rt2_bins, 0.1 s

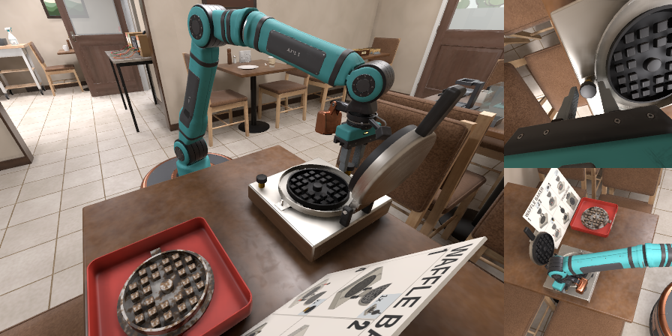R 800 269 851, 0 0 -100, -5 -100 0, 37. Camera 1151 -236 1200, -74 40 -54, 49 87 -2

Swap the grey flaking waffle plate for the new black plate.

0 128 128 128 128 128 86 200
